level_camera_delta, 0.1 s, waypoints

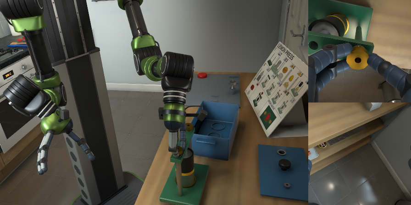R -288 494 620, 29 71 -64, -68 -32 -66, 126, tips 0 -75 146, 12 74 147, -12 74 147. L 18 504 651, 1 100 0, -25 0 -97, 18, tips 0 18 143, 12 -18 145, -12 -18 145. Base. Camera 707, -4 47 88, 100 9 0

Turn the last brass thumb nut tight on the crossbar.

R500500499500500500500i500500500m500500500 L499499502500611500485t500481492i500515495m500516495 B500500500
